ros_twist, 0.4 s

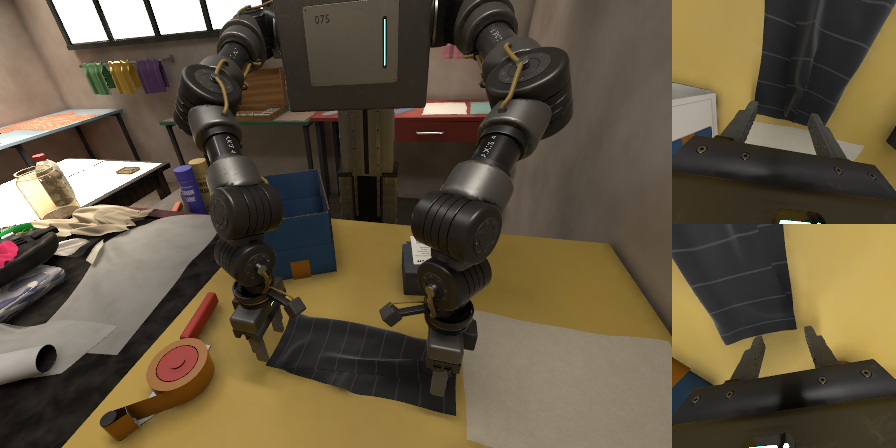R 615 -103 859, 0 -1 -100, 100 -9 0, 56. L 619 207 855, 0 0 -100, -100 8 0, 70. Base. Camera 957 141 1366, -81 -22 -54, -20 98 -8

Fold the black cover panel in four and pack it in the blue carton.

right_twist: {linear: {x: -0.022, y: 0.022, z: 0.078}, angular: {x: 0.00, y: 0.00, z: 0.00}}
right_gripper: {position: 0.056}
left_twist: {linear: {x: -0.017, y: -0.010, z: 0.072}, angular: {x: 0.00, y: 0.00, z: 0.00}}
left_gripper: {position: 0.070}
cmd_vel: {linear: {x: 0.000, y: 0.000}, angular: {z: 0.000}}
